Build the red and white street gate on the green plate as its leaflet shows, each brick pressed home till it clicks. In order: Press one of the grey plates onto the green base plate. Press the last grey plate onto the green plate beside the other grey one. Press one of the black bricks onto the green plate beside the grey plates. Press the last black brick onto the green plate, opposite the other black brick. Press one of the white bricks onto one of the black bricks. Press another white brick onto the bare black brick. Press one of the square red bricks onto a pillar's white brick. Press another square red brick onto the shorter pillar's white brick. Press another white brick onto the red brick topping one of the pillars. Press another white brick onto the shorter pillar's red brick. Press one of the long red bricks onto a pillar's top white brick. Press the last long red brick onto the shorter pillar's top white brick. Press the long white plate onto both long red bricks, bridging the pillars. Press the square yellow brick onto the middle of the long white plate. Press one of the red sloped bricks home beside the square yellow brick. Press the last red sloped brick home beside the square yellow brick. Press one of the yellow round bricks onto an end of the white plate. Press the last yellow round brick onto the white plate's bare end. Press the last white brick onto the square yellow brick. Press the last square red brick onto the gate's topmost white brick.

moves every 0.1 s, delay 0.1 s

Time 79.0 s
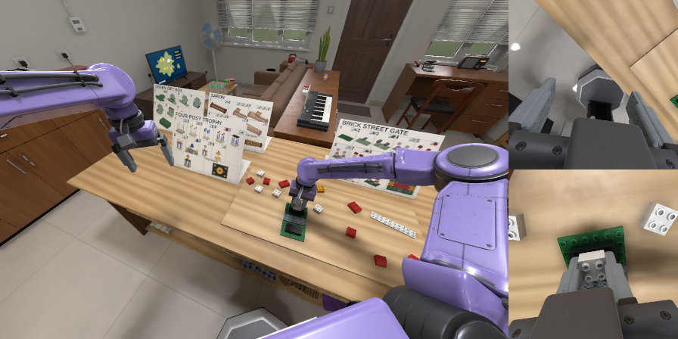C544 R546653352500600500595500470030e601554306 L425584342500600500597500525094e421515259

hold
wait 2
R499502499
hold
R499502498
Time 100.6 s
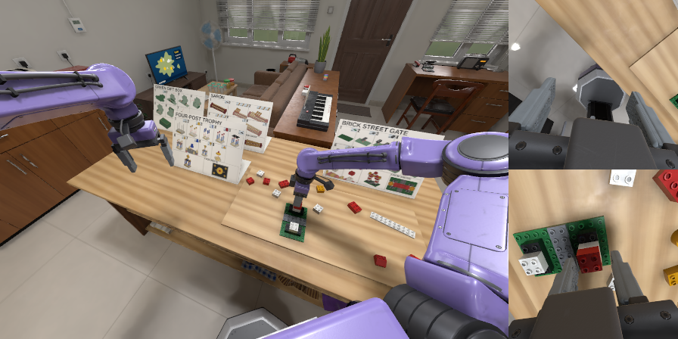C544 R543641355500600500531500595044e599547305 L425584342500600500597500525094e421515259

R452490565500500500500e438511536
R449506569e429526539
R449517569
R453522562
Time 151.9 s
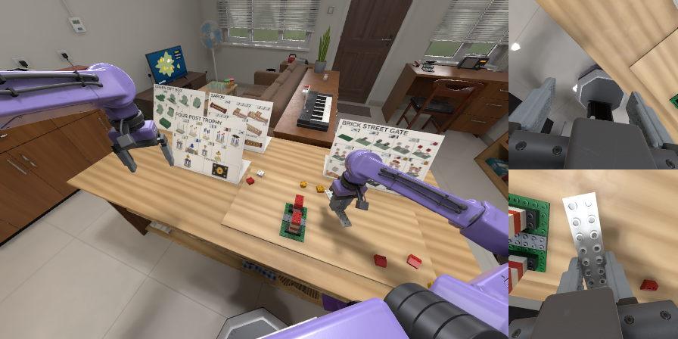C544 R574633339501600500600499507031e627574274 L425584342500600500597500525094e421515259

R425487501500527501500
R435492501500523502500
R449497501500516502500
R464502500
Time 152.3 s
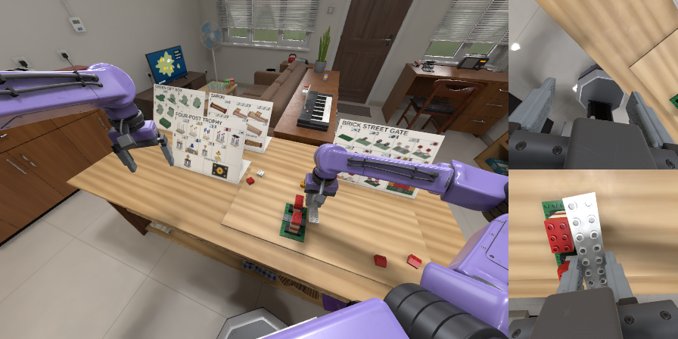C544 R551629339501600500598499478031e617557290 L425584342500600500597500525094e421515259

R479503500501504501500
hold
R496501501
hold
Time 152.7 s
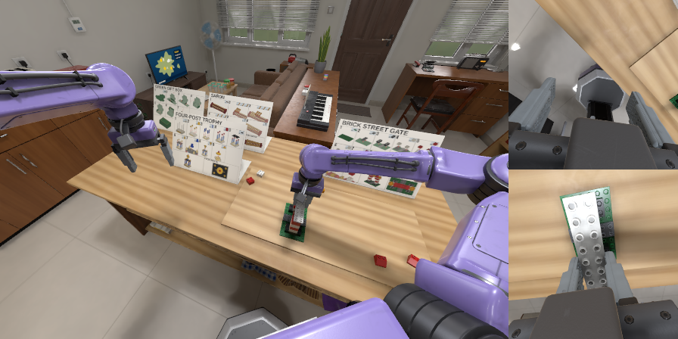C544 R542629339500600500596500471031e610552296 L425584342500600500597500525094e421515259

R499500500
hold
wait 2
R500506500
R500512500499501500500
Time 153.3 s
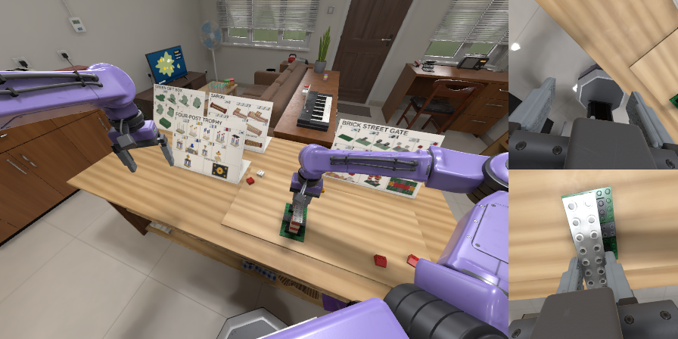C544 R542629339500600500596500471031e610551296 L425584342500600500597500525094e421515259

R500517500
R500516500e499507504
R500513500500500500500
R500509499
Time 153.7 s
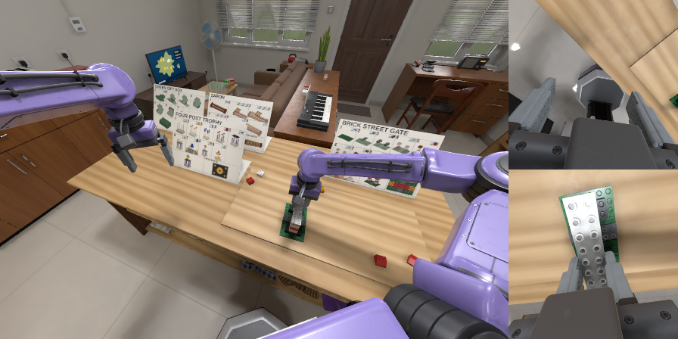C544 R542634339500600499595500470031e609552297 L425584342500600500597500525094e421515259

R500505500
hold
hold
hold
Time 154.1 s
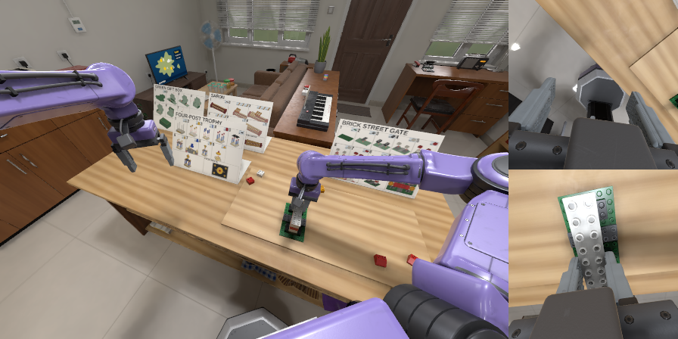C544 R542635340500600500595500470031e609553298 L425584342500600500597500525094e421515259

hold
R501502500
hold
R501503501
R501507501
R501512500
R501515500
R501518500
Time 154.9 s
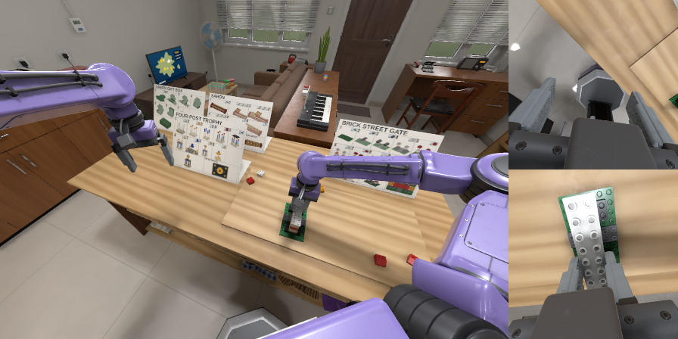C544 R542636340500600501595500470031e609554299 L425584342500600500597500525094e421515260

R501518500
R501516500498500500500
R501512501499500500500
R501510501500500500500
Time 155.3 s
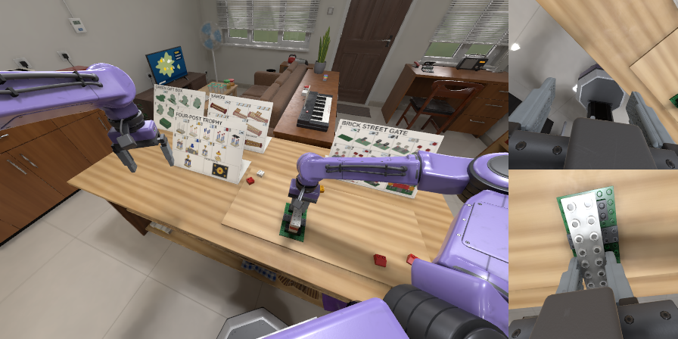C544 R542637340500600500595500470031e609554299 L425584342500600500597500525094e421515260

R501504501
R501498501
R501496501499500500500
hold
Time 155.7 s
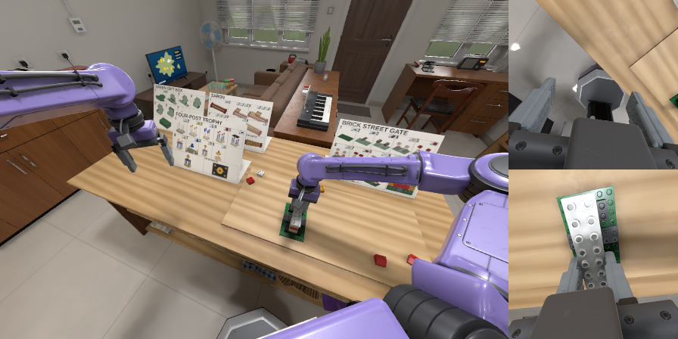C544 R542637340500600500595500470031e609554298 L425584342500600500597500525094e421515259

hold
hold
hold
hold
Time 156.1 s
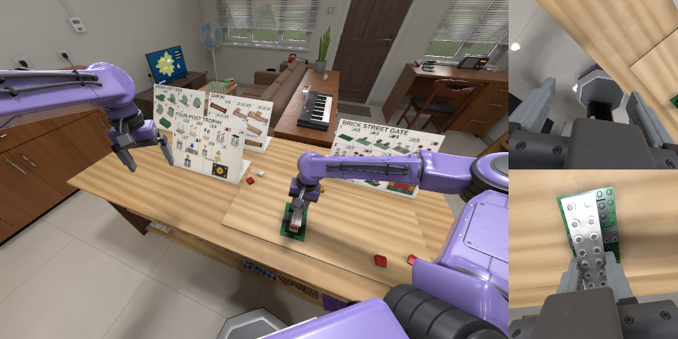C544 R542636340500600500595500470031e609553298 L425584342500600500597500525094e421515259

hold
R500500499500500500514
hold
hold
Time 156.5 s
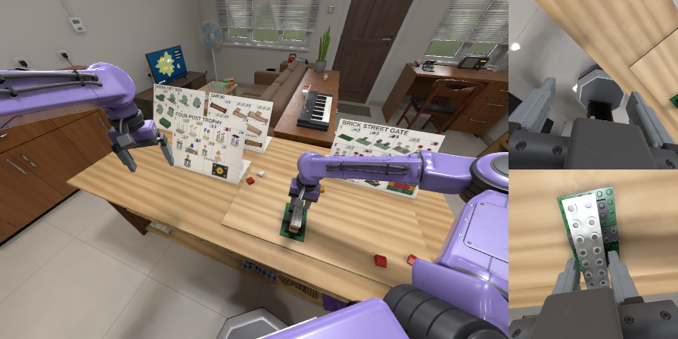C544 R542636340500600499595500470045e609553298 L425584342500600500597500525094e421515259

hold
R500497500
R500489500
R500481500
R500480500
